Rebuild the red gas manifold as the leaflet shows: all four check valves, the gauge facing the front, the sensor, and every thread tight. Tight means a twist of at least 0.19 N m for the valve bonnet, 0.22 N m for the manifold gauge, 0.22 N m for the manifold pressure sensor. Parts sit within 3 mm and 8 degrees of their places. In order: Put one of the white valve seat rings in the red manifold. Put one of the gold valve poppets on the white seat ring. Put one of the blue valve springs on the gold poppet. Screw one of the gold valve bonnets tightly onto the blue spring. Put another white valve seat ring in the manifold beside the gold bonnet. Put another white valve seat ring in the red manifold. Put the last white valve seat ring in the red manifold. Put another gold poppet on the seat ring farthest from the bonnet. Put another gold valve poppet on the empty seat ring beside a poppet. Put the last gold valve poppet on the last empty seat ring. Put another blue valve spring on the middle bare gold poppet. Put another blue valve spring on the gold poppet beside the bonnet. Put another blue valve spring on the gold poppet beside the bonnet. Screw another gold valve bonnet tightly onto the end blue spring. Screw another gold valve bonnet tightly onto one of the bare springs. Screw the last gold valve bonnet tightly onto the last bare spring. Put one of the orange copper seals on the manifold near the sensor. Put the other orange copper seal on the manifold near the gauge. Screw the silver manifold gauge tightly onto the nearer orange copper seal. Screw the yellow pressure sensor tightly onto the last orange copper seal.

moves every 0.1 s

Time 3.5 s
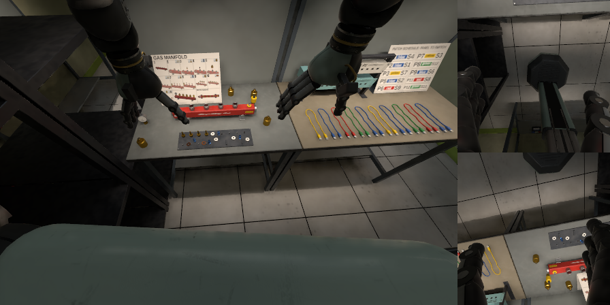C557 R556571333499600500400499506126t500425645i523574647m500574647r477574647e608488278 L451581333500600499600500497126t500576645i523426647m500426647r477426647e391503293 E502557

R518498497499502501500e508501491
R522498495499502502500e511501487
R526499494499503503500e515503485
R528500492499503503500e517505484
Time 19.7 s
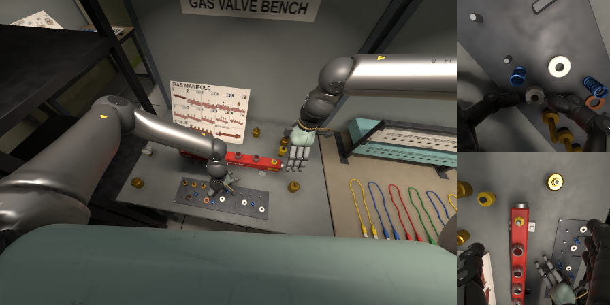C557 R564628338500600500496500400126t500425645i523574647m500574647r477574647e619530299 L490685318500600499427499432032t500525629i523397629m500476631r477397629e430572326 E502557

L499506499
L499503499
hold
hold
Lt500499500m500502500
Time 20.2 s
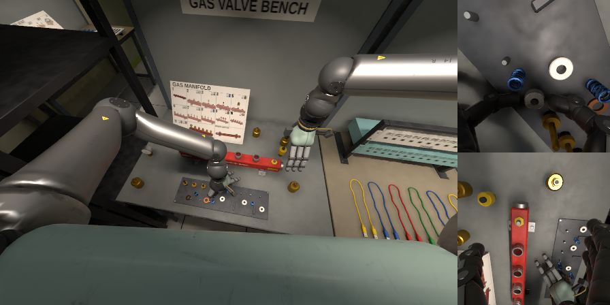C557 R564628338500600500496500400126t500425645i523574647m500574647r477574647e619530299 L490686318500600499427499432032t500525629i523397629m500476630r477397629e430573325 E502557

L500499499500499499500t500495500m500505500
hold
L499499499501500500500m500505500
Lt500497500m500505500
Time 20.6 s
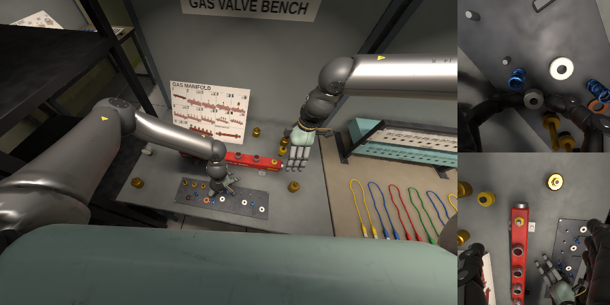C557 R564628338500600500496500400126t500425645i523574647m500574647r477574647e619530299 L490686318500600500427500431022t500521629i523397629m500481631r477397629e430573325 E502557

L500499499500500500500m500505500
Lt500502499m500501499
Lt500500498i500502501m500503498r500501501
L499500499t500498498i500505504m500504497r500505504
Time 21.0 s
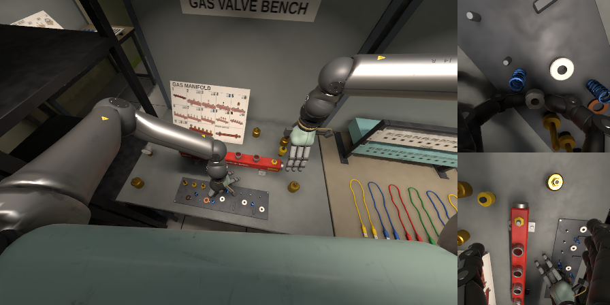C557 R563628338500600500496500400126t500425645i523574647m500574647r477574647e619530299 L491686318500600499427500431021t500522629i523399631m500483630r477398630e430573325 E502557

L499499499t500496498i500506505m500505498r500507506
L499496499i500506505m500504499r500506505
L499490499500502500500t500497499i500506505r500506505e500490503
L498479500500511500500i500507505m500504499r500505504
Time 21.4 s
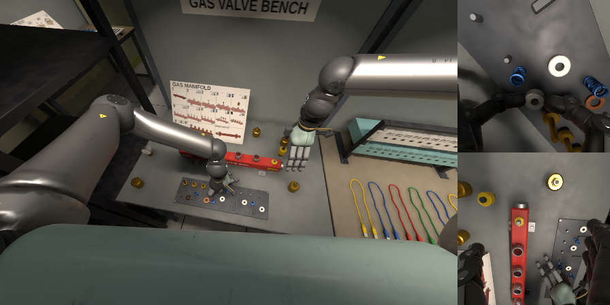C557 R564628338500600500496500400126t500425645i523574647m500574647r477574647e619529299 L491683318500600499425500434020t500521628i523406636m500483630r477406636e430571326 E502557

L497467502500522500500i500506504m500505498
L495453506500535500500t500497499
L493443510500546500500i500504502e492447504
L489440518500552501500i500504502
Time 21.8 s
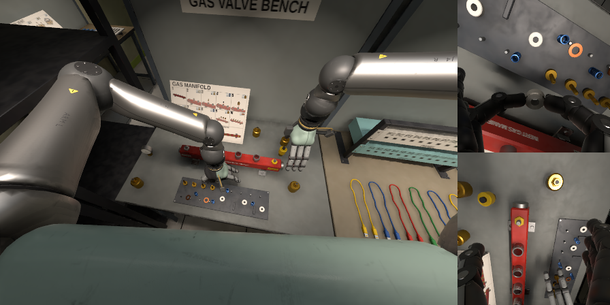C557 R564627338500600500496500400126t500425645i523574647m500574647r477574647e619529299 L489660322501600500401501486019t500521628i523412640m500484630r477408638e427552328 E502557

L486442525500554501500i500504502
L483449534500553500500i500505502r500501500
L479459541500552500500e486458490
L476475546500550501500e494466492
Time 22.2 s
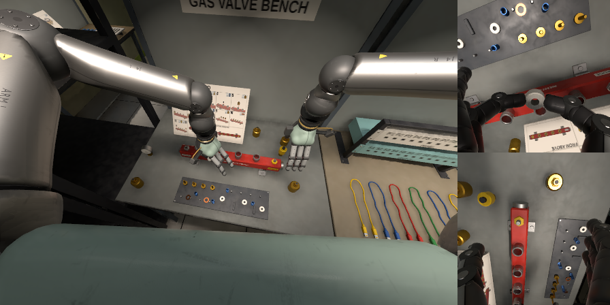C557 R564628338500600500496500400126t500425645i523574647m500574647r477574647e619530299 L481641339501600499421501562019t500521628i523418643m500484630r477410639e420533324 E502557

L475488551501549500500r500504503e500478495
L477506548500548500500r500506504e505495500
L479523545501549500500r500505503e511507505
L483535535501547500500r500501500e514522509
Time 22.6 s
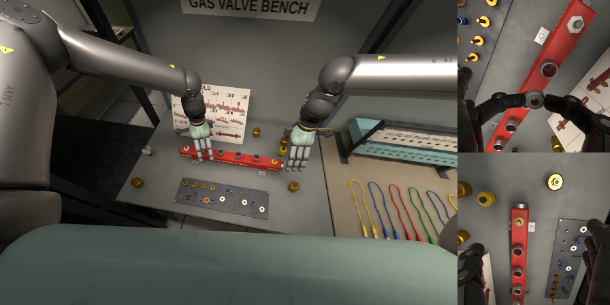C557 R564628338500600500496500400126t500425645i523574647m500574647r477574647e619530299 L471647359501600499483501599019t500521628i523418643m500484630r477415642e422528324 E502557

L489538521501540500500r500500499e507533509
L495529508502527500500r500501501e502530506
L498513501502513500500r500503502e499515502
hold
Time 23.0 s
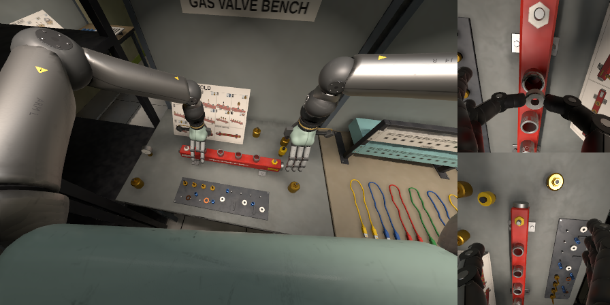C557 R564628338500600500496500400126t500425645i523574647m500574647r477574647e619529298 L469657363500600499517501599019t500521628i523418643m500484630r477416643e423538326 E502557

Lr500501500
hold
hold
L500500500r500501500
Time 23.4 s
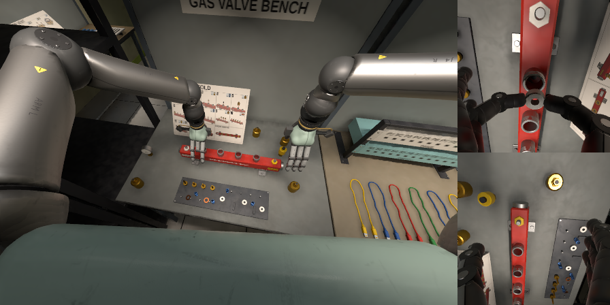C557 R564628338500600500496500400126t500425645i523574647m500574647r477574647e619529299 L469657363500600500516500599019t500521628i523418643m500484630r477417642e423538326 E502557

L500500499
L500500498
hold
hold
hold
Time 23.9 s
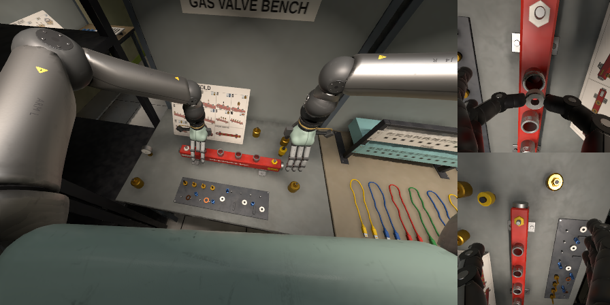C557 R564628338500600500496500400126t500425645i523574647m500574647r477574647e619529299 L469657363500600500516500599019t500521628i523418643m500484630r477418643e423539326 E502557

L498509498e498512501
L496517498e495521501
L496514498e497518501
L498507499e500510501
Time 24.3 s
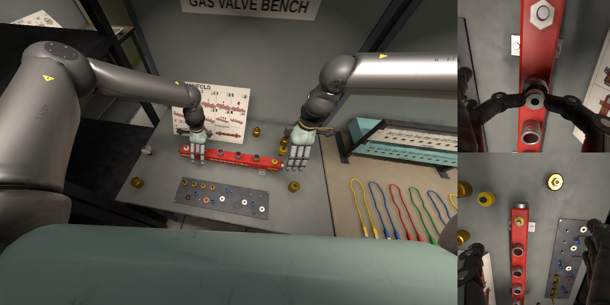C557 R564628338500600500496500400126t500425645i523574647m500574647r477574647e619529298 L468662362500600499517501599019t500521628i523418643m500484630r477418643e421544326 E502557

Le503503501
hold
hold
hold
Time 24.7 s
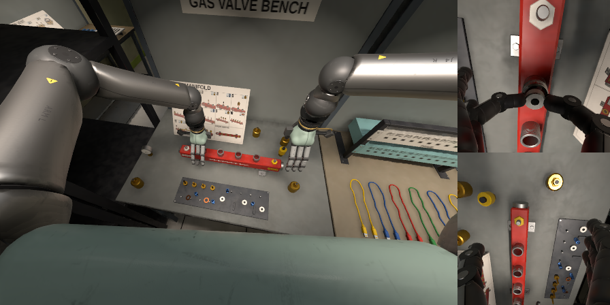C557 R564628338500600500496500400126t500425645i523574647m500574647r477574647e619529299 L468663363500600500516500599019t500521628i523418643m500484630r477418643e421545326 E502557

hold
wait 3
L499498498
hold
L499499499
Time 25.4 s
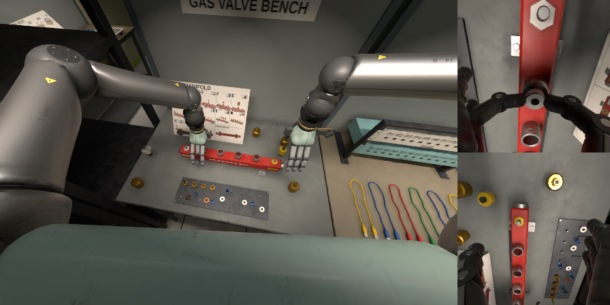C557 R564628338500600500496500400126t500425645i523574647m500574647r477574647e619529299 L468663363500600500516500599019t500521628i523418643m500484630r477418643e421545326 E502557

hold
L500500499
L500500499
L500501499
L500503499
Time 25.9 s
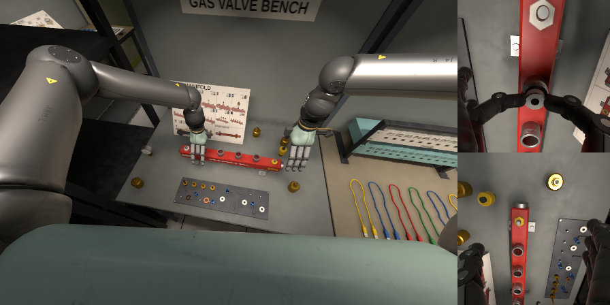C557 R564628338500600500496500400126t500425645i523574647m500574647r477574647e619529299 L468663363500600500516500599019t500521628i523418643m500484630r477418643e422545326 E502557

hold
hold
L499500499
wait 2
L499500499500499500500t500499500m500503499
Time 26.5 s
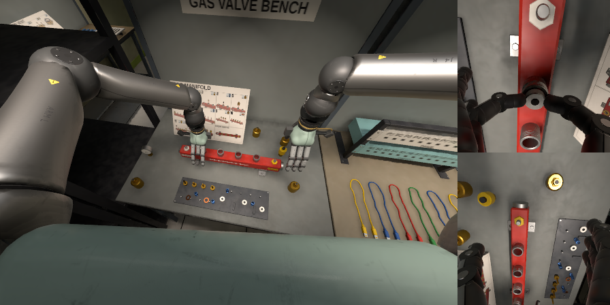C557 R564628338500600500496500400126t500425645i523574647m500574647r477574647e619529299 L468664363500600500516500599019t500521628i523418643m500484630r477418643e422546327 E502557

Lt500499500m500501500
Lt500501500m500499500
hold
Lt500502500m500499500
Lt500502500m500498500
Lt500505500m500495500
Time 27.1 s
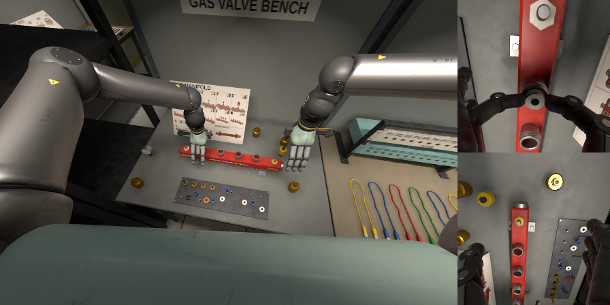C557 R564628338500600500496500400126t500425645i523574647m500574647r477574647e619529299 L468664363500600500516500599022t500522628i523418643m500482630r477418643e422546326 E502557

L500499499t500505500
L500497499500501500500t500505500m500495500
L500495499t500502501i500495498m500497501r500495498
L499493499t500499501i500489494m500499501r500489493
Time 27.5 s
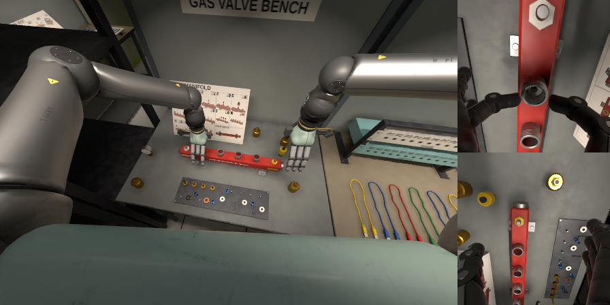C557 R564628338500600500496500400126t500425645i523574647m500574647r477574647e619529299 L468663363500600499516501599032t500527628i523417642m500477630r477417642e422545326 E502557

L498491496i500488492r500485490
L491491483i500488491r500487491
L482493468i500491493
L474500455t500499500i500495496r500495496e460505486
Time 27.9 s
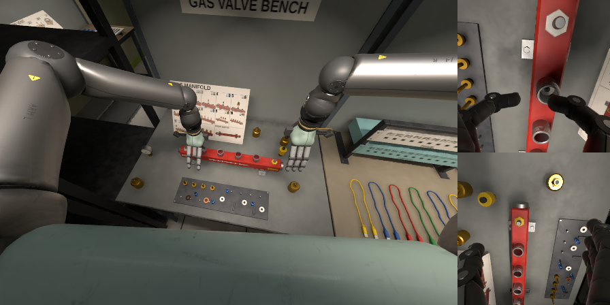C557 R563628338500600500496500400126t500425645i523574647m500574647r477574647e619529298 L464660356500600500517500599031t500525629i523403633m500477631r477401632e415542324 E502557

L470507446i500497498r500497497e450519480
L470514445499500499500i500498499e454522478
L471519448i500498499
L478520458i500498498
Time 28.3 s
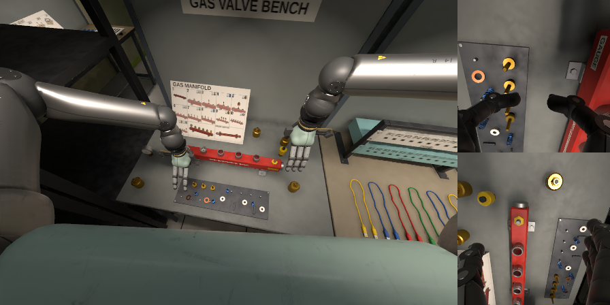C557 R564628338500600500496500400126t500425645i523574647m500574647r477574647e620529299 L452666333501600500517500599030t500525629i523399630m500477631r477398629e396550315 E502557

L485519468e482521486
L493511484e489516491
Le496506497
hold
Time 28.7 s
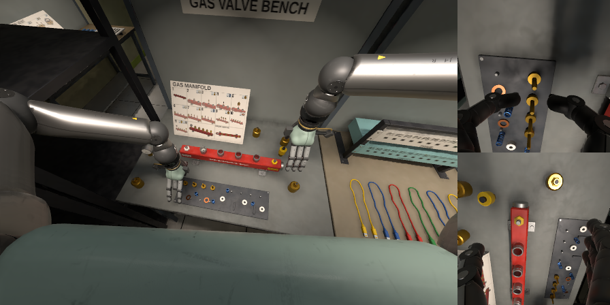C557 R564628338500600500496500400126t500425645i523574647m500574647r477574647e620529299 L448671325501600499517501599030t500525629i523398629m500477631r477398629e390556311 E502557

hold
Li500500501
hold
Li500500501
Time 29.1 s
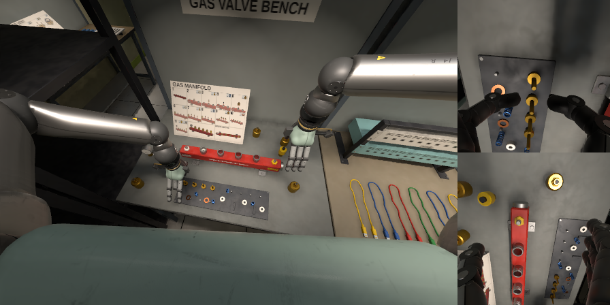C557 R564628338500600500496500400126t500425645i523574647m500574647r477574647e619530299 L448671325501600499517501599030t500525629i523397629m500477631r477398629e390556310 E502557

L501499499
hold
Li500499499
Li500498498
hold
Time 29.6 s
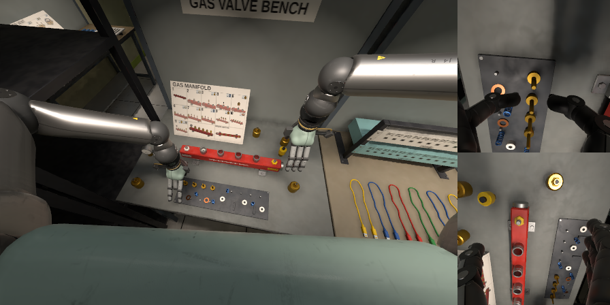C557 R564628338500600500496500400126t500425645i523574647m500574647r477574647e619530299 L448671325500600499517501599030t500525629i523399631m500477631r477398629e390556311 E502557

L499503498t500497500m500503500
L498510498t500495500i500498498m500505500
L499515498m500505500
L500516499t500496500m500504500
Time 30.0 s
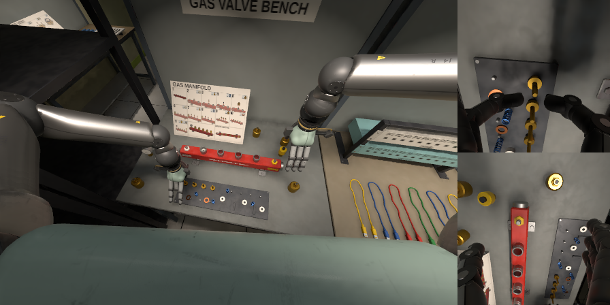C557 R564628338500600500496500400126t500425645i523574647m500574647r477574647e620530299 L448676325500600499517501599022t500521629i523400631m500482631r477398629e390558311 E502557

L499514499t500497500
L500510499t500501499i500498498m500502499r500500501
L500506499t500499498i500501501m500504498r500503503
Lt500499500i500498498m500501500r500499500
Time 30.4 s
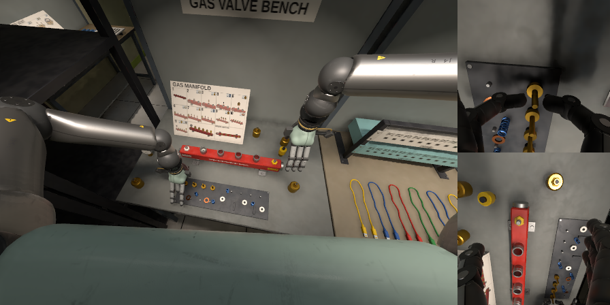C557 R564628338500600500496500400126t500425645i523574647m500574647r477574647e619530299 L447680325500600499517501599017t500520628i523401632m500485629r477399630e391561311 E502557

Lt500499500i500498498m500502500r500501501
Li500497497m500498501r500499499
L500499499i500496496r500499499
Lt500497501i500497497m500502501
Lt500495500m500504500
Lt500495500m500505500
